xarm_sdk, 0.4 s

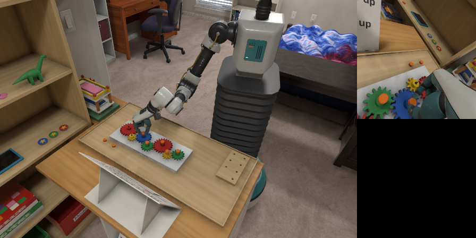R 440 -452 75, 0 0 -100, 28 -96 0, 6, tips 16 31 124, 16 58 126, 7 45 63, -10 42 56, -22 42 51. Base. Camera 1215 -57 886, -73 -20 -65, -28 96 1
arm.set_servo_cartesian([440.2, -452.1, 74.7, -179.8, 0.2, 16.1])
arm.set_gripper_position(52)
arm.move_thumb(15.5, 30.8, 124.0)
arm.move_index(16.2, 58.2, 125.7)
arm.move_middle(6.9, 45.3, 62.8)
arm.move_ring(-10.4, 42.0, 56.3)
arm.move_little(-22.1, 42.2, 50.9)
base.move(0.0, 0.0, 0.0)

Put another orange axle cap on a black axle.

arm.set_servo_cartesian([440.4, -452.1, 71.7, -179.8, 0.2, 16.1])
arm.set_gripper_position(0)
arm.move_thumb(16.6, 39.8, 122.0)
arm.move_index(17.2, 50.2, 122.7)
arm.move_ring(-10.4, 43.0, 55.3)
arm.move_little(-21.7, 42.2, 50.8)
base.move(0.0, -0.2, 0.0)
